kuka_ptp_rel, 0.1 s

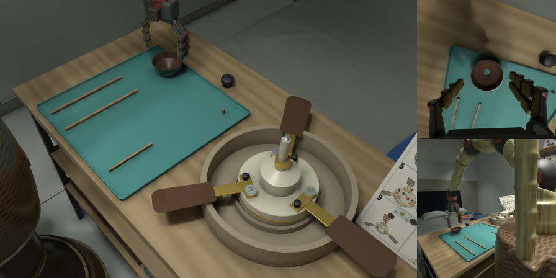R joints -7 38 29 68 0 45 164, 712 89 90, 0 0 -100, 40 -91 0, 113. Torso joints 254. Base. Camera 169 -857 868, 40 54 -74, 80 -61 -1

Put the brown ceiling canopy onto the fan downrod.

PTP_REL {A1 -0.04, A2 0.02, A3 0.08, A4 0.04, A5 -0.02, A6 -0.15, A7 0.06}
